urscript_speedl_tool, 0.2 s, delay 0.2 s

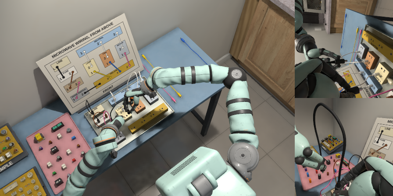R -145 1058 514, -25 75 -62, -94 -4 34, 0, tips 13 31 104, 13 49 105, 6 38 53. L -209 1056 463, -46 76 47, -71 1 -71, 2, tips 13 -29 104, 13 -48 105, 5 -38 53. Base. Camera 1289, -6 88 47, 100 6 0

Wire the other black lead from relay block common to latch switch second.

speedl(in_tool([-0.004, -0.002, -0.003, 0.00, 0.00, 0.00]), a=5) # right
rq_move(255) # right
set_thumb([0.000, 0.000, 0.000]) # right
set_index([0.000, 0.000, 0.000]) # right
set_middle([0.000, 0.000, 0.000]) # right
speedl(in_tool([0.000, -0.005, 0.001, 0.00, 0.00, 0.00]), a=5) # left
rq_move(255) # left
set_thumb([0.000, 0.000, 0.000]) # left
set_index([0.000, 0.000, 0.000]) # left
set_middle([0.000, 0.000, 0.000]) # left
set_base([0.001, -0.003, 0.00])
